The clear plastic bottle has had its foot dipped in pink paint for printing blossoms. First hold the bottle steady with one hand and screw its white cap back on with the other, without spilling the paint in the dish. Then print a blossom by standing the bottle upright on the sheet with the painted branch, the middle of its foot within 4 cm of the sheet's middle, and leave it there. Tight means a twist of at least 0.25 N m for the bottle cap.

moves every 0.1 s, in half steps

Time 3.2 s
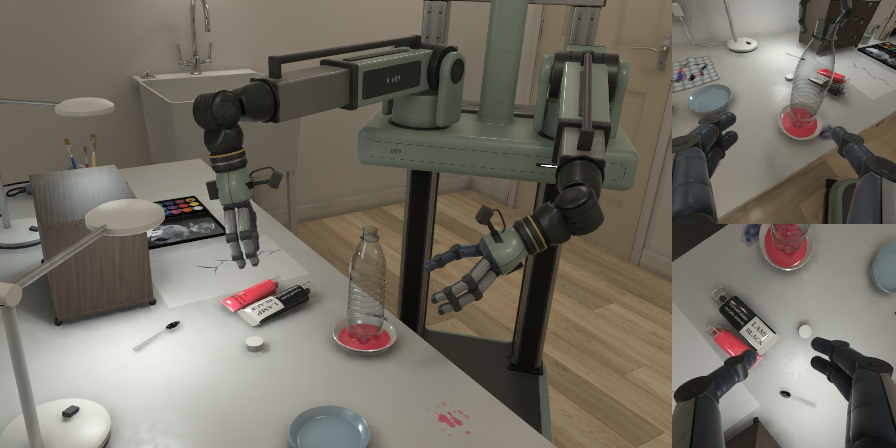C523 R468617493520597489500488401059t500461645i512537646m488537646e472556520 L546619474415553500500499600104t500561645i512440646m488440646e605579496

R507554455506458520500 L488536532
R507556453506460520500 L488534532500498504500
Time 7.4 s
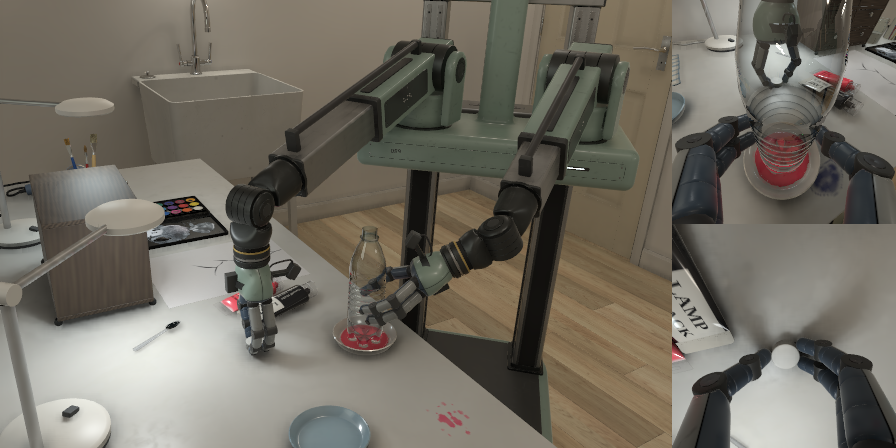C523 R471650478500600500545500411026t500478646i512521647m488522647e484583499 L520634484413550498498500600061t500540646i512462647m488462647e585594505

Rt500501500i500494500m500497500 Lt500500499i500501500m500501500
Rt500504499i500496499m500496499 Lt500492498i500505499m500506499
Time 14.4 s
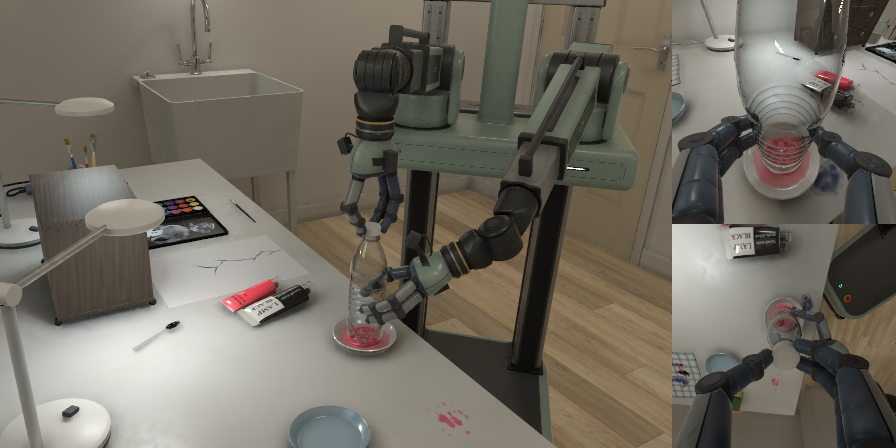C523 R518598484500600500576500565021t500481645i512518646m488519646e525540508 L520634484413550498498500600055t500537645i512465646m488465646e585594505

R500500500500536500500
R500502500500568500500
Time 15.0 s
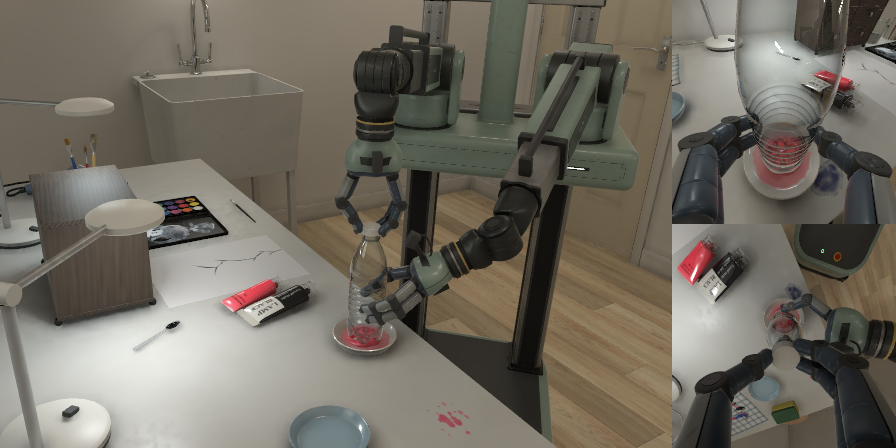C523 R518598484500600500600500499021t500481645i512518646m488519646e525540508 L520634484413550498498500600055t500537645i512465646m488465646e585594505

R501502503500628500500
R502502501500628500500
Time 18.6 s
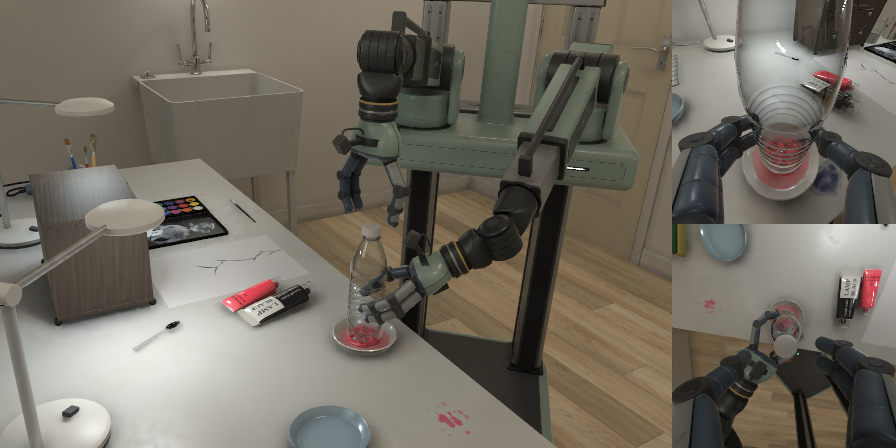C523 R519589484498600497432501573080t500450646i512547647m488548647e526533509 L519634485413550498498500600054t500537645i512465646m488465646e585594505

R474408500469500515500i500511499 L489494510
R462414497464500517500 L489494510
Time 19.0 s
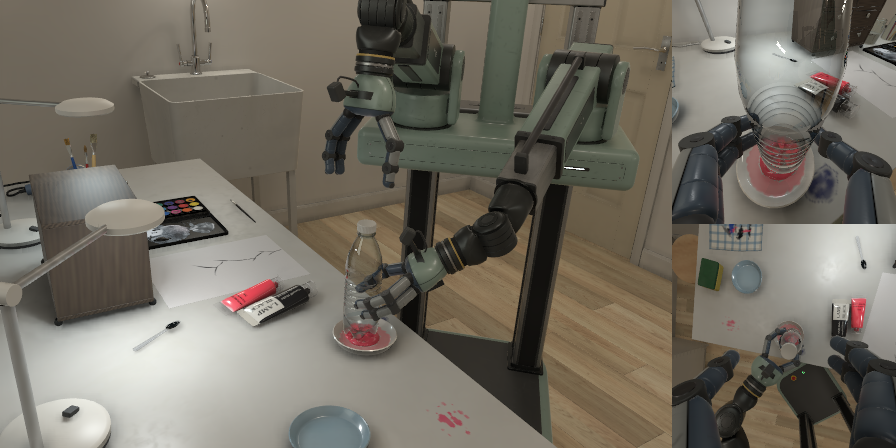C523 R512573483489597477431509572099t500441646i512558646m488558647e526522519 L518633487413550498498500600054t500537645i512465646m488465646e583593507

R445424496461500520500 L497468503
R446424494461500520500 L495446507
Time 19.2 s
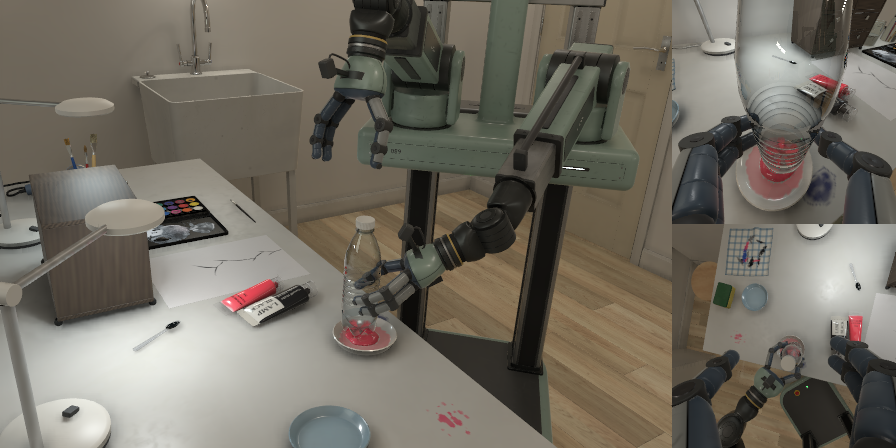C523 R507567482483593466431514571100t500441646i512558646m488558647e525519525 L517631487413550498498500600054t500537645i512465646m488465646e583591507

R446426494461500520500 L485430513
R444426493462500518500 L460432537
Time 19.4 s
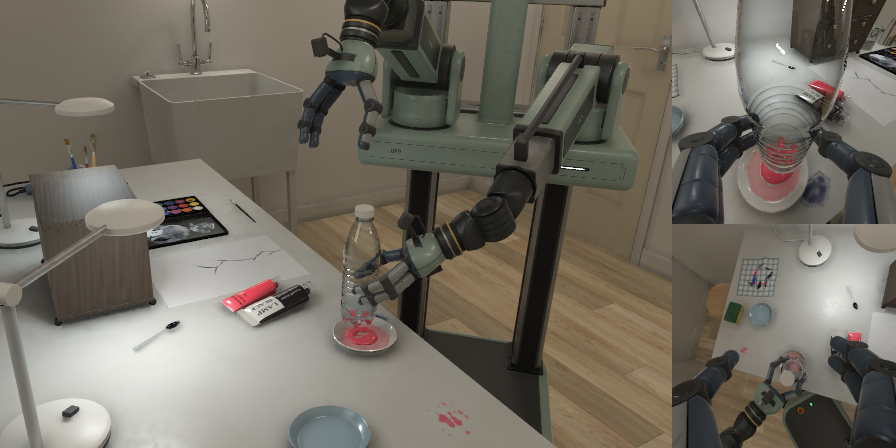C523 R502560481478587455430518569100t500441646i512558646m488558647e524517530 L516625488413550498498500600054t500537645i512465646m488465646e582587508

R443428495463500519500 L432448560500502500500
R448432495466500518500 L413470580500504500500
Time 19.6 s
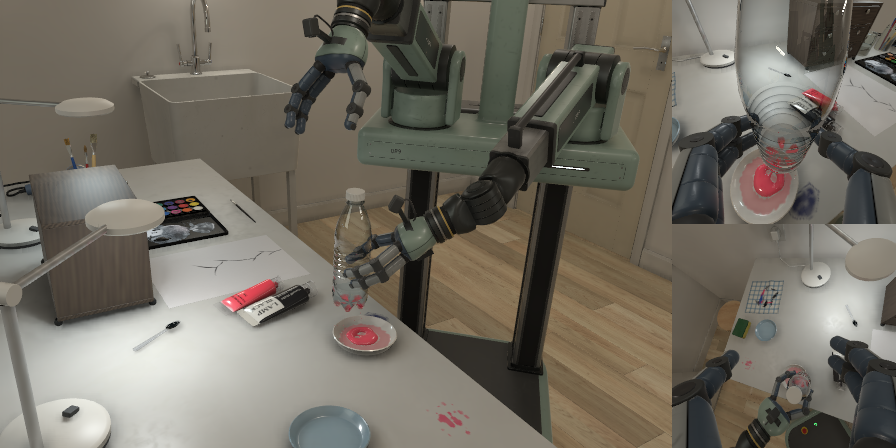C523 R497553481473580446429521567100t500441646i512558646m488558647e522515535 L511620493414550499499500600054t500537645i512465646m488465646e578582512

R456442496469500515500 L403486586499506502500
R467456496475502511500 L402496590499506502500
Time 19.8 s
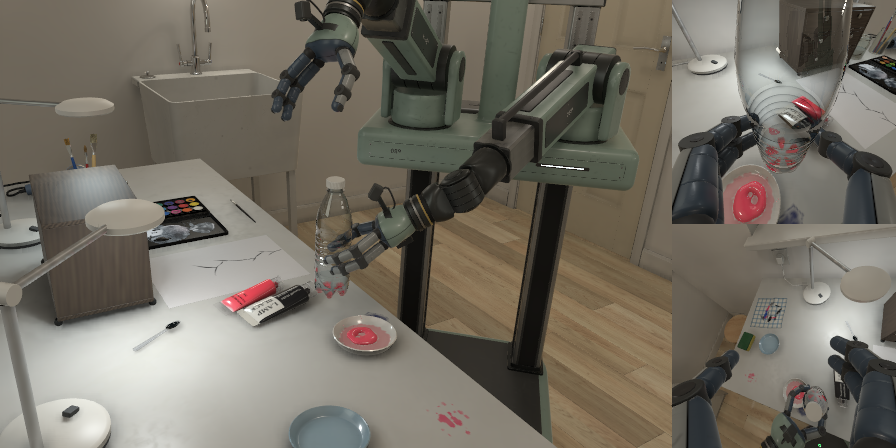C523 R493548480470573439427524564100t500441646i512558646m488558647e521514538 L503619500414550500500501600054t500537645i512465646m488465646e572581518

R477468497483502508500 L402498590502506501500
R488482497491500505500 L402498588502508501500
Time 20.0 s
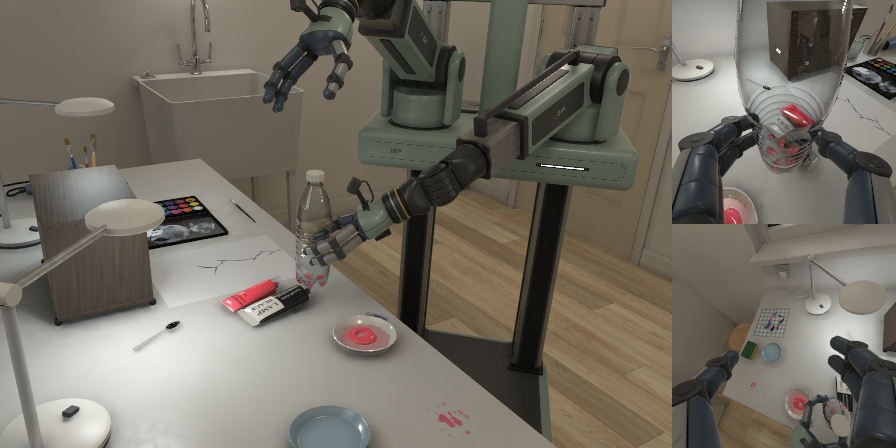C523 R490544480467568435427526563100t500441646i512558646m488558647e520514540 L494619508413550501502501600054t500537645i512465646m488465646e564581523

R496492498 L402498588500508500500
L402498588500510500500
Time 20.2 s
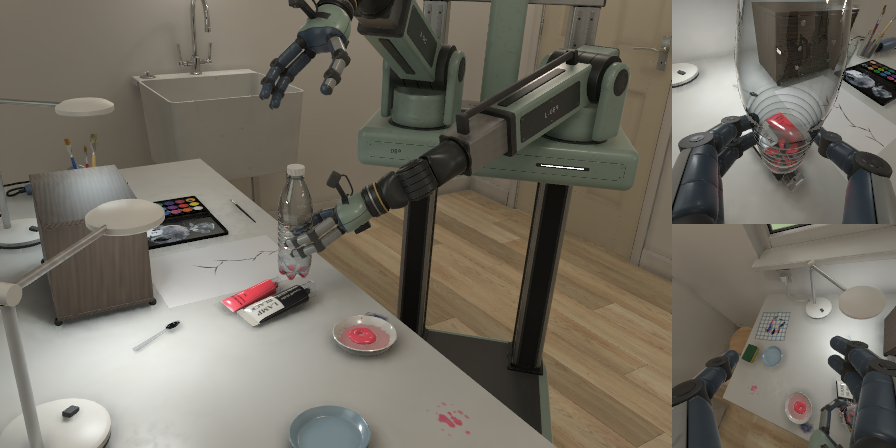C523 R489543480467567433427526563100t500441646i512558646m488558647e519514540 L485619516414550504505500600054t500537645i512465646m488465646e557581528

L402498590500508500500
L402498588499508502500
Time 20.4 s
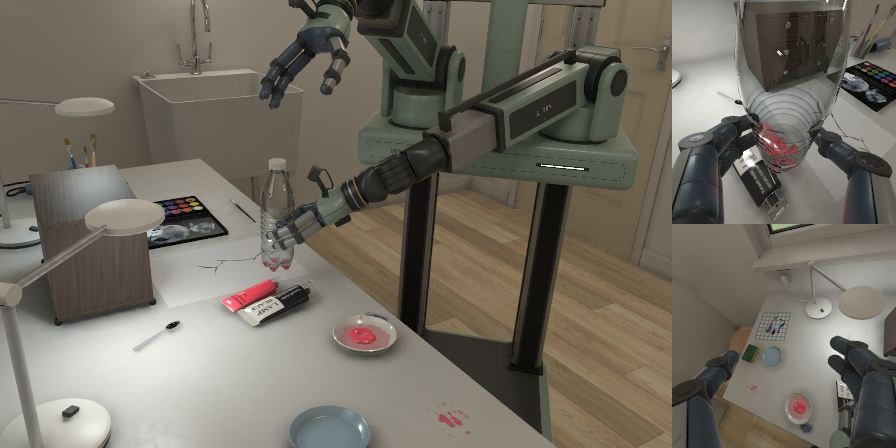C523 R489544480467567433427526563100t500441646i512558646m488558647e519514540 L476619524414550506507500600054t500537645i512465646m488465646e549581533

L402498588499508502500
L402498588500508500500
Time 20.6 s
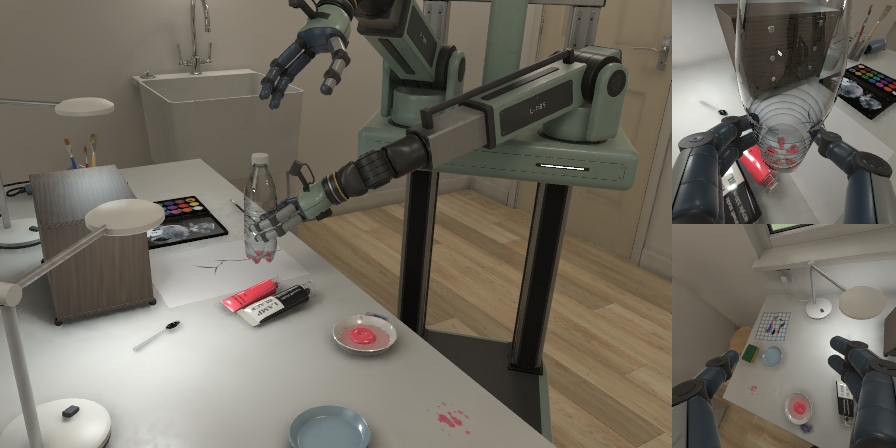C523 R489544480467567433427526563100t500441646i512558646m488558647e520514540 L467619532414550508510501600054t500537645i512465646m488465646e542582539

L402500588500506500500
L408518584500504500500
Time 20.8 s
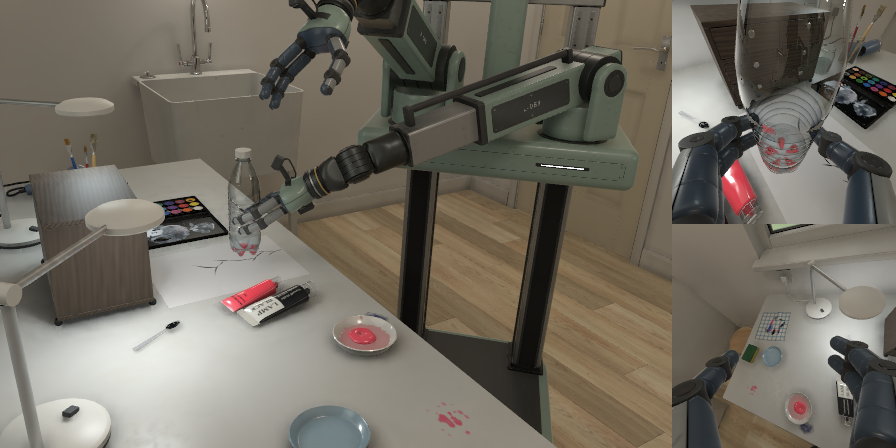C523 R489544480467567433427526563100t500441646i512558646m488558647e520514540 L458619540414550510512501599054t500537645i512465646m488465646e533582544

L417540575
L442560553502502501500
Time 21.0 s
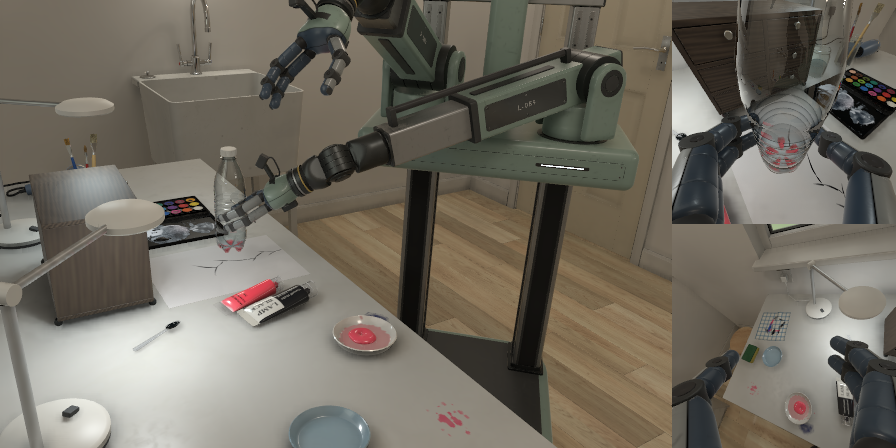C523 R489544480467567433427526563100t500441646i512558646m488558647e520514540 L451622548414550510513501599054t500537645i512465646m488465646e526585549

L467568529
L489558510
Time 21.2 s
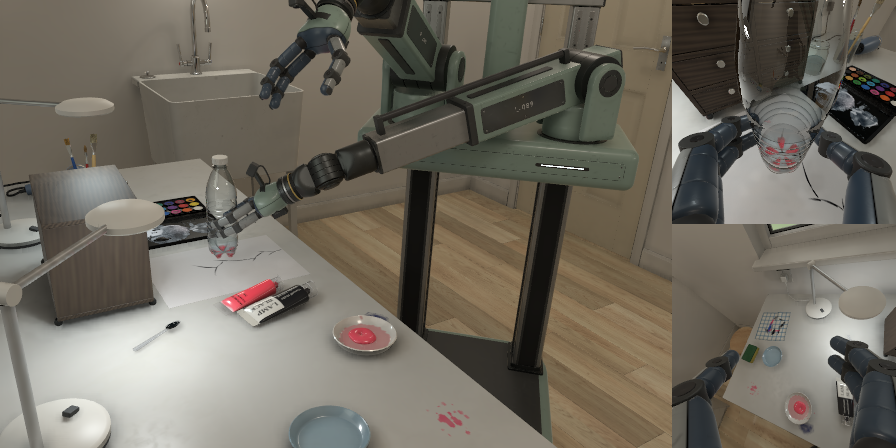C523 R489544480467567433427526563100t500441646i512558646m488558647e520514540 L447628551414550511513500599054t500537645i512465646m488465646e522590552

L498540504
L502520501
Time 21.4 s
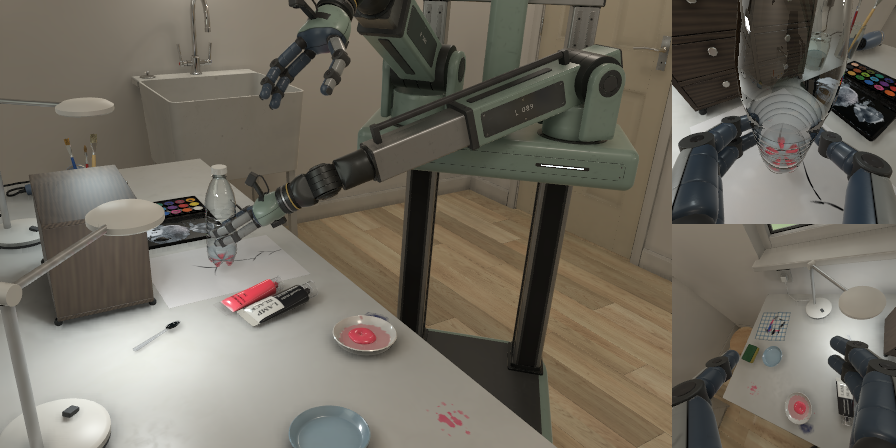C523 R489544480467567433427526563100t500441646i512558646m488558647e520514540 L446633552414550511513500599054t500537645i512465646m488465646e521594552

hold
hold
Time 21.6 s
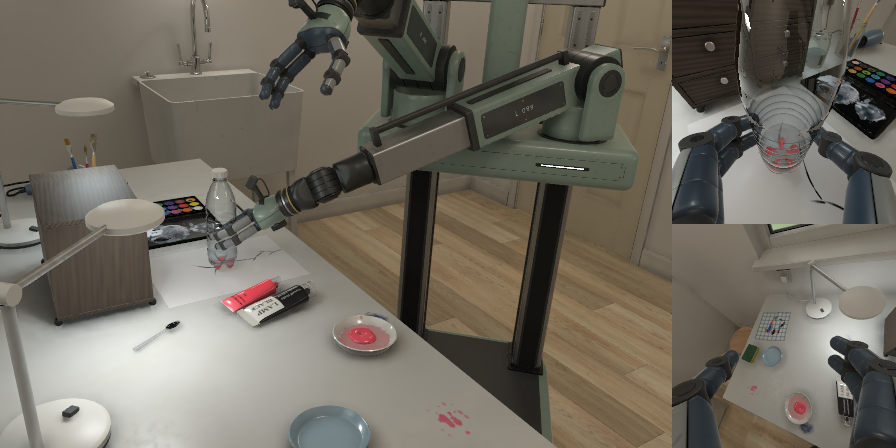C523 R489544480467567433427526563100t500441646i512558646m488558647e520514540 L446634552414550511513500599054t500537645i512465646m488465646e521595552

hold
hold
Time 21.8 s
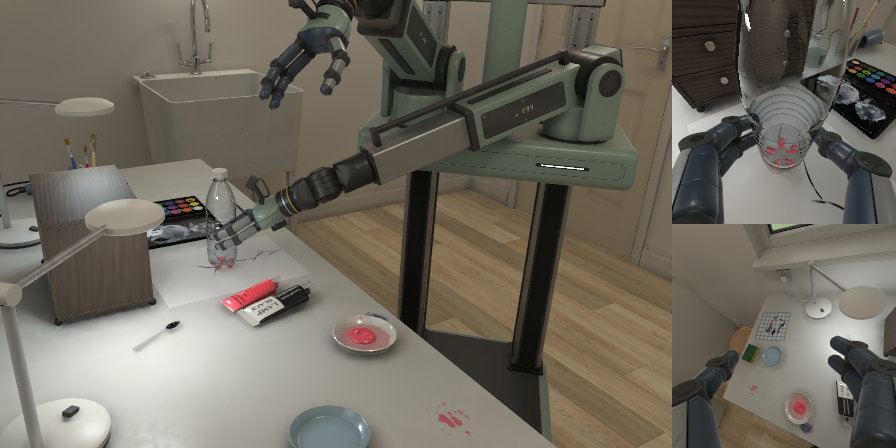C523 R489544480467567433427526563100t500441646i512558646m488558647e520514540 L446634552414550511513500599054t500537645i512465646m488465646e521595552

hold
L501498498
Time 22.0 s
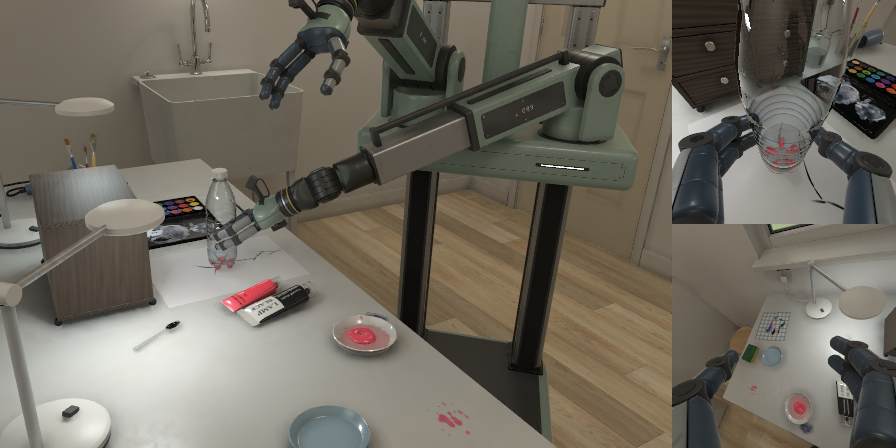C523 R489544480467567433427526563100t500441646i512558646m488558647e520514540 L446634552414550511513500599054t500537645i512465646m488465646e521595552

R503498497
hold
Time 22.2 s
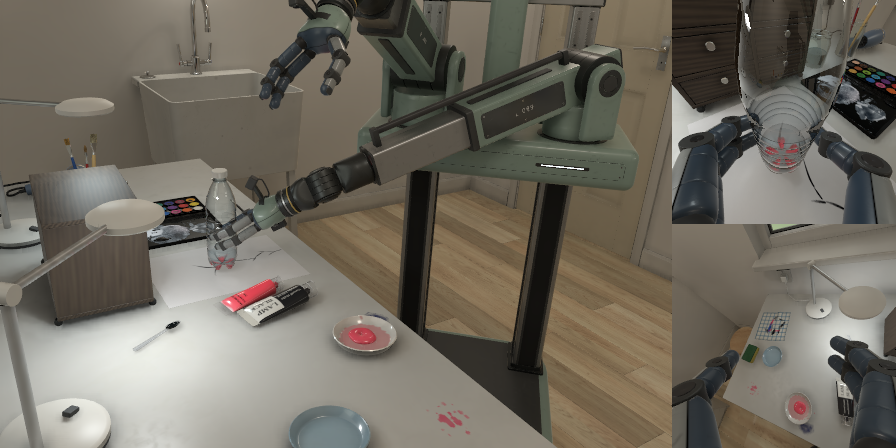C523 R489544480467567433427526563100t500441646i512558646m488558647e520514540 L446634551414550511513500599054t500537645i512465646m488465646e521595552

hold
hold
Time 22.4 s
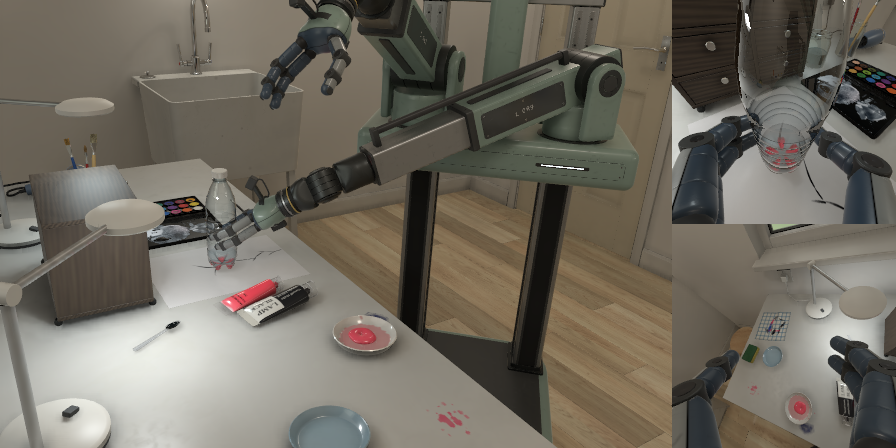C523 R490544479467567433427526563100t500441646i512558646m488558647e520514540 L446634551414550511513500599054t500537645i512465646m488465646e521595552

hold
L500502500
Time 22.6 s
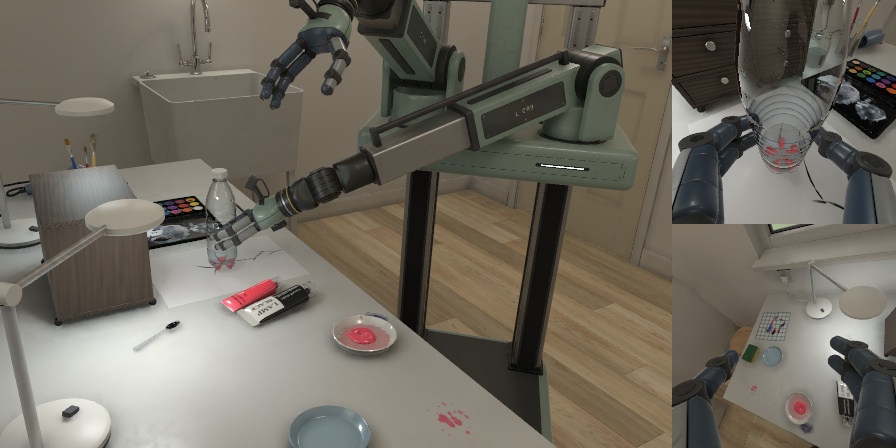C523 R490544479467567433427526563100t500441646i512558646m488558647e520514540 L446634551414550511513500599054t500537645i512465646m488465646e521595552

L500504500
L500508500
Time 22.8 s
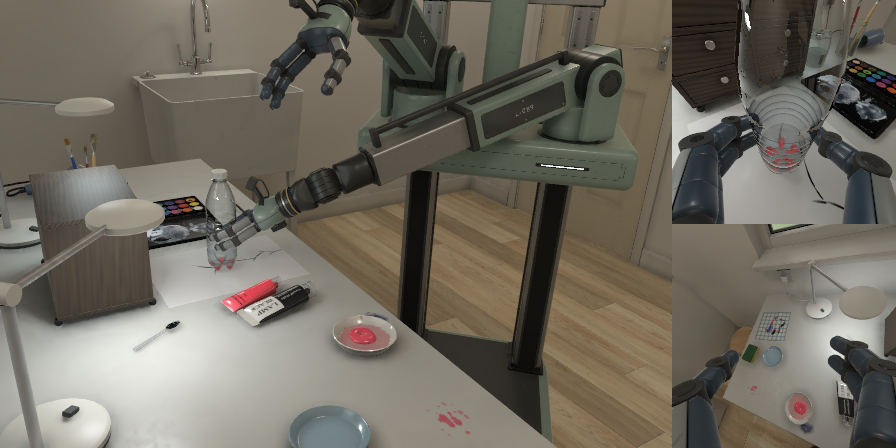C523 R490544479467567433427526563100t500441646i512558646m488558647e520514540 L446634551414550511513500599054t500537645i512465646m488465646e521595552

L501508498
L503508499
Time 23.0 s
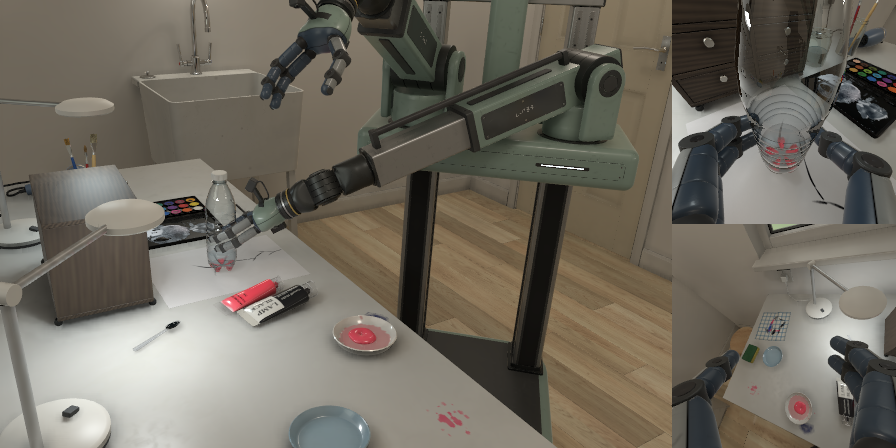C523 R490544479467567433427526563100t500441646i512558646m488558647e520514540 L446635551414550511513500599054t500537645i512465646m488465646e521596552

L503506499
L500498500
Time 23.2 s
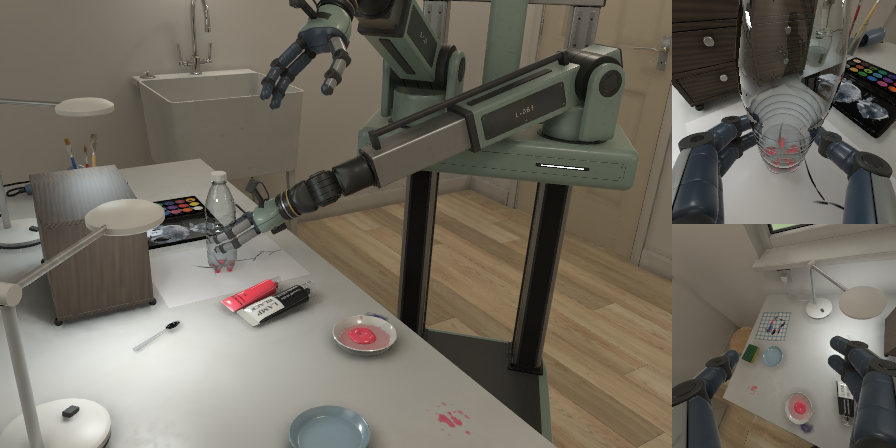C523 R490544480467567433427526563100t500441646i512558646m488558647e520514540 L446635551414550511513500599054t500537645i512465646m488465646e521596552

L500498500
hold
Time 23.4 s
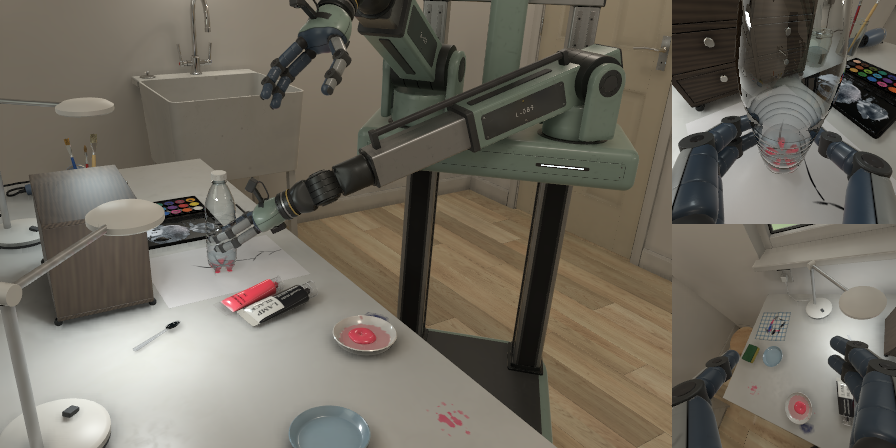C523 R490544480467567433427526563100t500441646i512558646m488558647e520514540 L446635551414550511513500599054t500537645i512465646m488465646e521596552

hold
L503498499
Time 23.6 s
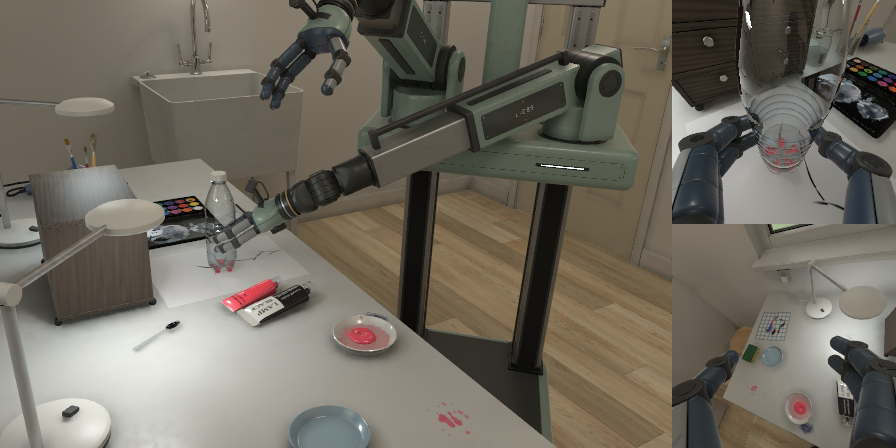C523 R490544479467567433427526563100t500441646i512558646m488558647e520514540 L446635551414550511513500599054t500537645i512465646m488465646e521596552

hold
Lt500481496i500515497
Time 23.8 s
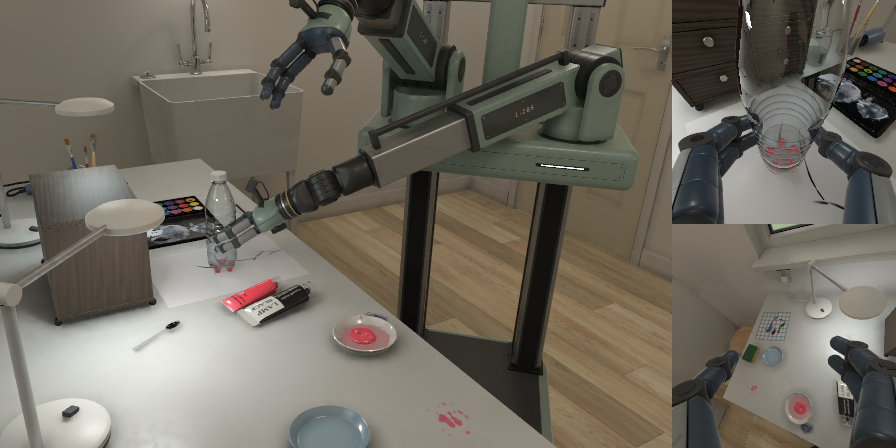C523 R490544480467567433427526563100t500441646i512558646m488558647e520514540 L446635551414550511513500599054t500537645i512465646m488465646e521596552

Lt500491499i500507499m500508499
L502500501t500501500i500499500m500499500
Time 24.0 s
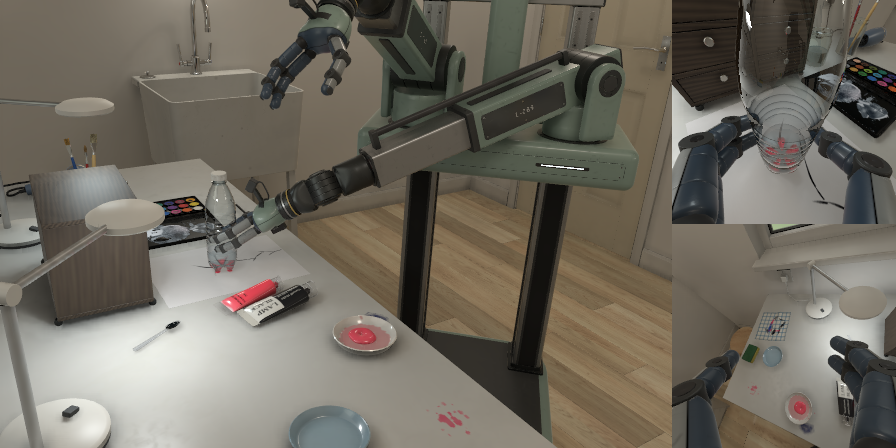C523 R490544480467567433427526563100t500441646i512558646m488558647e520514540 L446635551414550511513500599055t500537645i512465646m488465646e521596552

Lt500502500i500498500m500498500
Lt500504500i500496500m500496500
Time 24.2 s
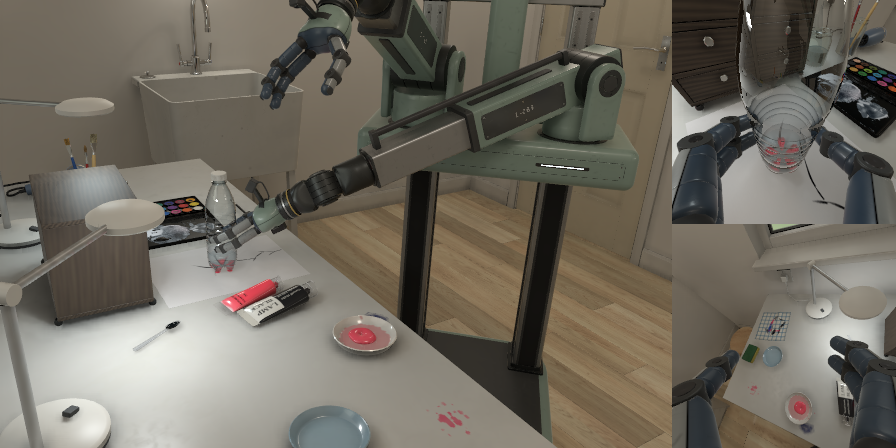C523 R490544479467567433427526563100t500441646i512558646m488558647e520514540 L446635551414550511513500599059t500539645i512463646m488463646e521596552

L503496499t500510500i500488500m500489500
L507494499t500522499i500474499m500476499
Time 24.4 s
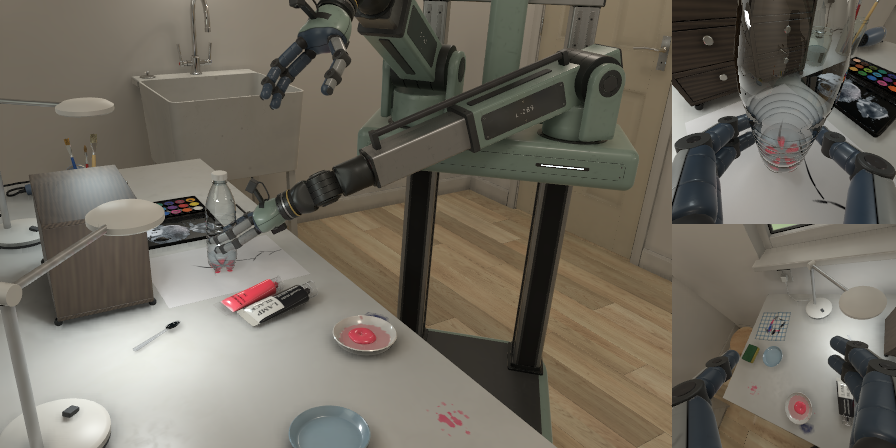C523 R490544479467567433427526563100t500441646i512558646m488558647e520514540 L446635552414550511513500599065t500542646i512460647m488460647e521596552

L519486497t500519500i500480500m500480500
L533480495t500512500i500488500m500488500
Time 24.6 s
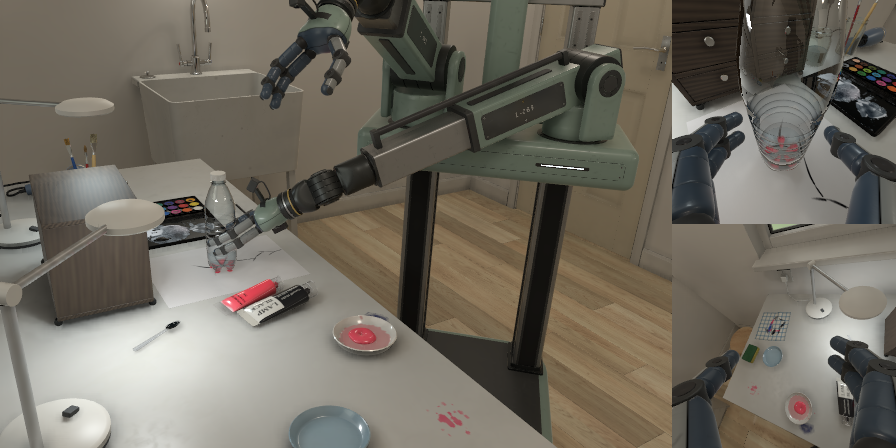C523 R490544479467567433427526563100t500441646i512558646m488558647e520514540 L447635551414550511513500599096t500557645i512443647m488444647e522596552

L552468492t500503500i500498500
L568458490
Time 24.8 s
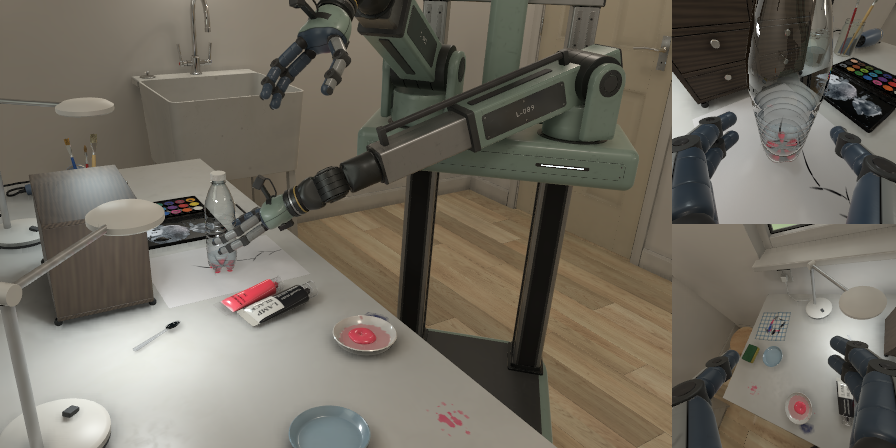C523 R490544479467567433427526563100t500441646i512558646m488558647e520514540 L451632551414550511513500599103t500561646i512441647m488441647e526594551

L574454491
L569458491
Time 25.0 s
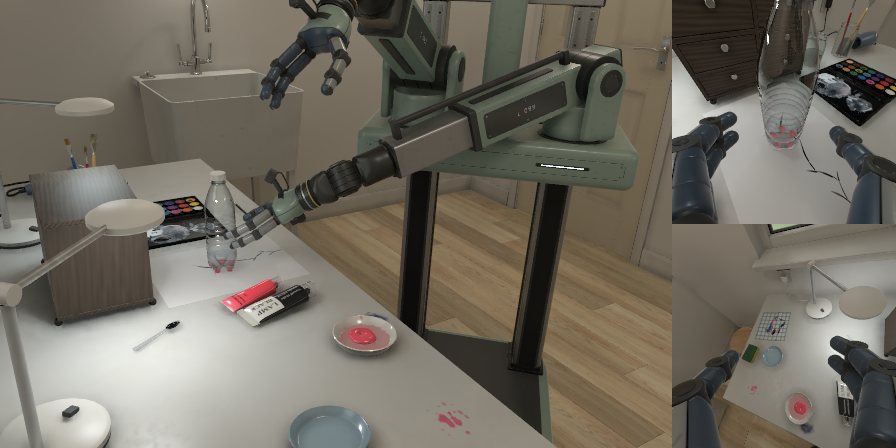C523 R490544479467567433427526563100t500441646i512558646m488558647e520514540 L458628550414550511513500599102t500560645i512441647m488441647e533590551

L556466492
L542474494
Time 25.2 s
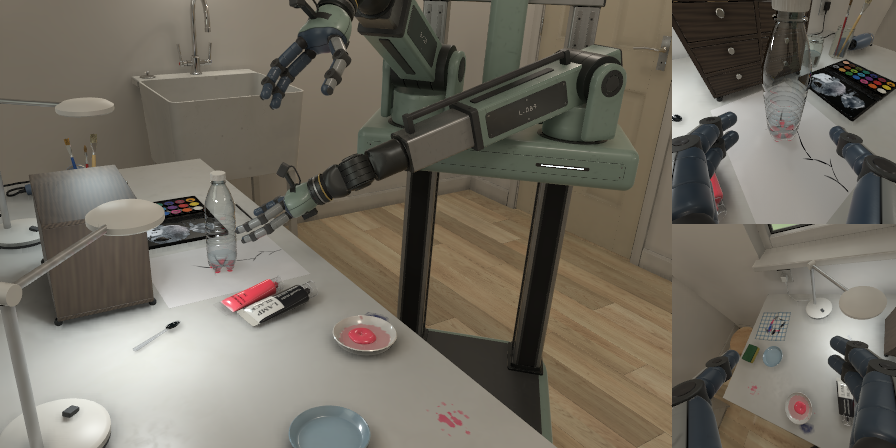C523 R490544480467567433427526563100t500441646i512558646m488558647e520514540 L463625549414550511513500599102t500560645i512441647m488441647e538587551

L526484496
hold
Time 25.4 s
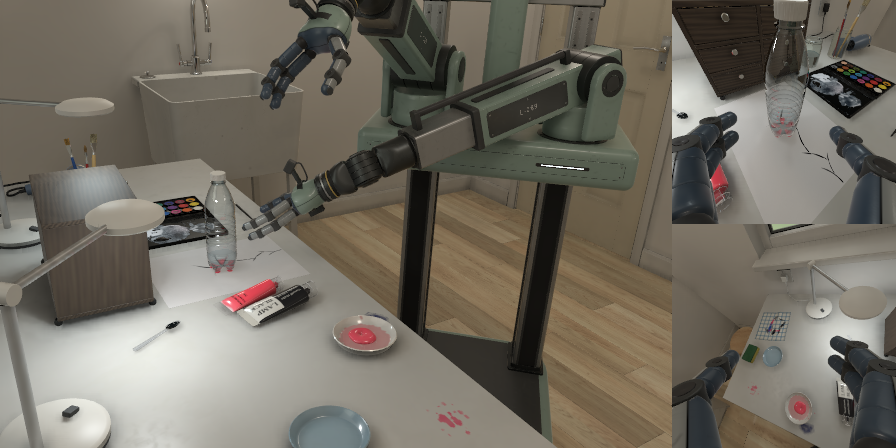C523 R490544479467567433427526563100t500441646i512558646m488558647e520514540 L466624549414550511513500599102t500560645i512441647m488441647e541585551

hold
hold
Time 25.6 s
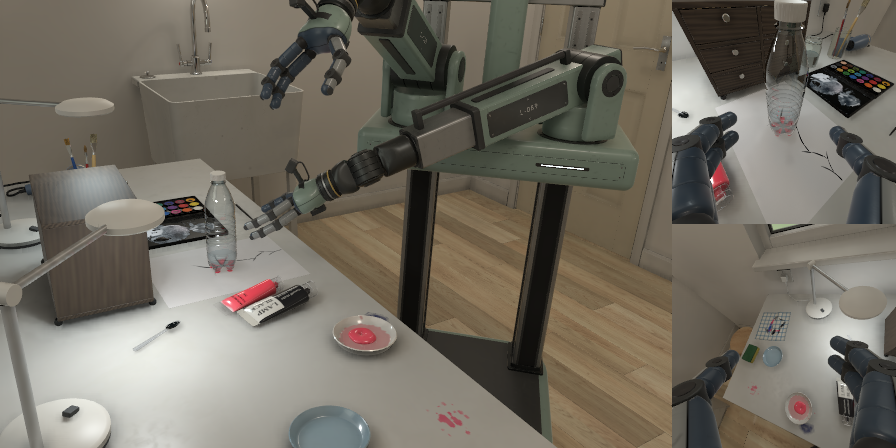C523 R490544479467567433427526563100t500441646i512558646m488558647e520514540 L467623549414550511513500599102t500560645i512441647m488441647e541585551

hold
hold
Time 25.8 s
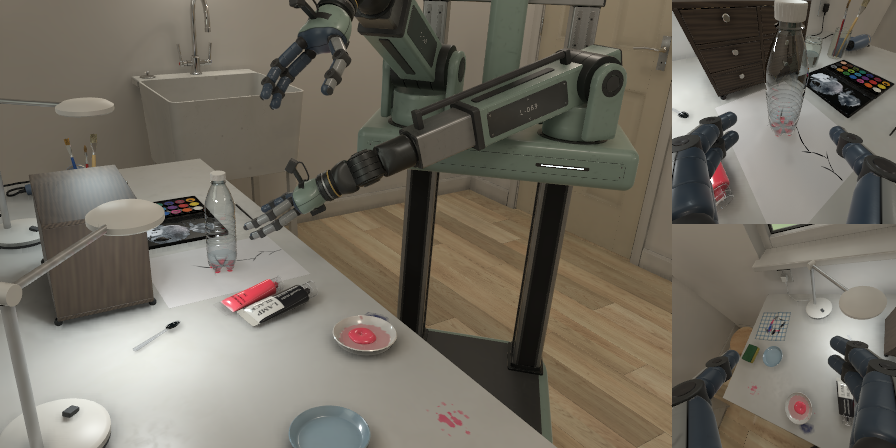C523 R490544479467567433427526563100t500441646i512558646m488558647e520514540 L467623549414550511513500599102t500560645i512441647m488441647e541585551

hold
hold
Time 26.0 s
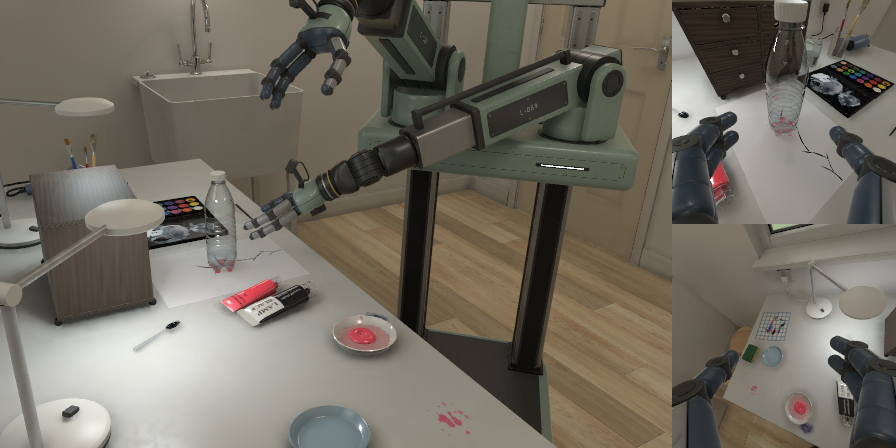C523 R490544479467567433427526563100t500441646i512558646m488558647e520514540 L467623549414550511513500599102t500560645i512441647m488441647e541585551

hold
hold
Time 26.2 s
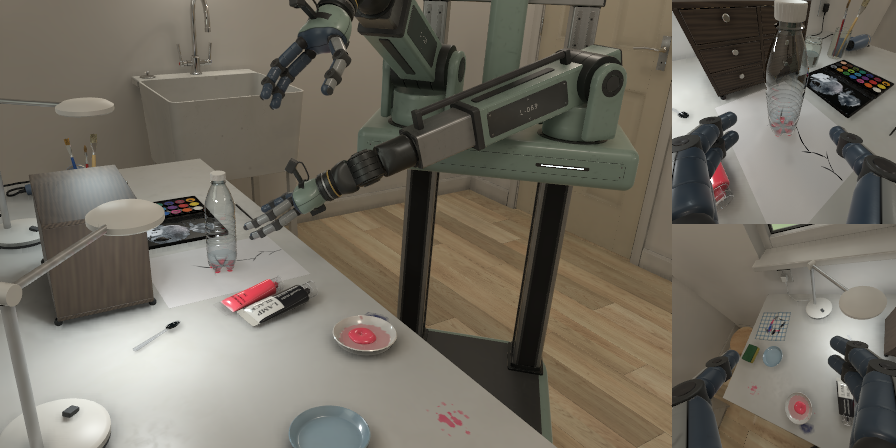C523 R490544479467567433427526563100t500441646i512558646m488558647e520514540 L467623549414550511513500599102t500560645i512441647m488441647e541585551

hold
hold
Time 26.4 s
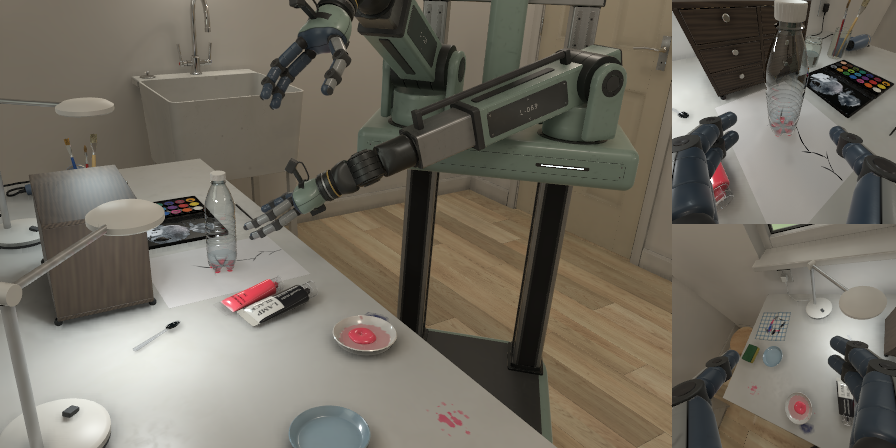C523 R490544479467567433427526563100t500441646i512558646m488558647e520514540 L467623549414550511513500599102t500560645i512441647m488441647e541585551

hold
hold
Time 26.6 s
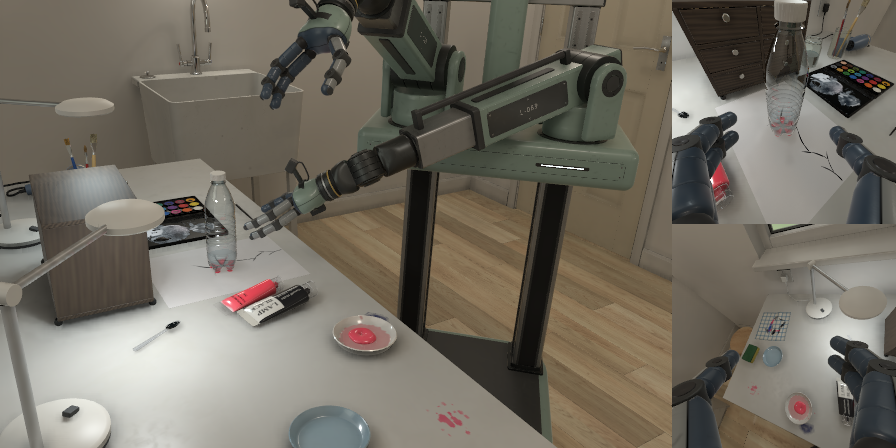C523 R490544479467567433427526563100t500441646i512558646m488558647e520514540 L467623549414550511513500599102t500560645i512441647m488441647e541585551

hold
hold
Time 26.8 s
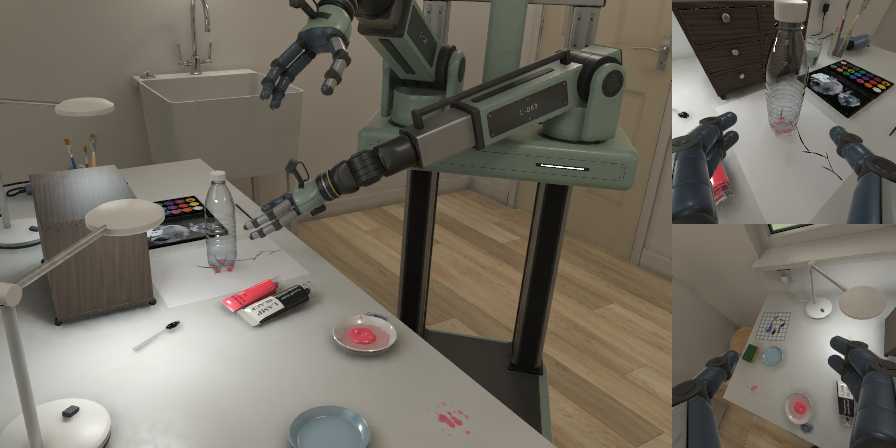C523 R490544479467567433427526563100t500441646i512558646m488558647e520514540 L467623549414550511513500599102t500560645i512441647m488441647e541585551

done
